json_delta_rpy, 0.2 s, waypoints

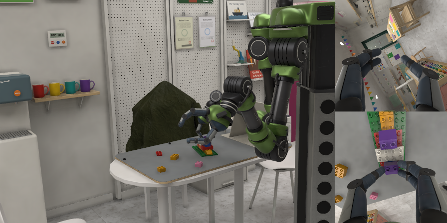R 366 -352 833, 0 0 -100, -97 -24 0, 26, tips 0 -21 144, 12 22 147, -12 22 146. L 491 550 1112, 91 28 -29, -39 38 -84, 43, tips 0 30 145, 12 -29 146, -12 -29 146. Base. Camera 512 1730 1422, 3 -98 -20, -100 -2 -4

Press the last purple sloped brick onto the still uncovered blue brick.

{"right": {"position": {"x": 0.4, "y": -0.4, "z": 7.0}, "grip": 0.09, "thumb": {"thumb_x": 0.0, "thumb_y": 15.2, "thumb_z": -5.5}, "index": {"index_x": 0.0, "index_y": -13.7, "index_z": -4.6}, "middle": {"middle_x": 0.0, "middle_y": -12.5, "middle_z": -4.0}}, "left": {"position": {"x": 0.0, "y": 0.1, "z": 0.0}, "rotation": {"roll": 0.0, "pitch": 0.1, "yaw": 0.0}, "thumb": {"thumb_x": 0.0, "thumb_y": -0.2, "thumb_z": 0.2}, "index": {"index_x": 0.0, "index_y": -0.4, "index_z": 0.1}, "middle": {"middle_x": 0.0, "middle_y": -0.4, "middle_z": 0.1}}}
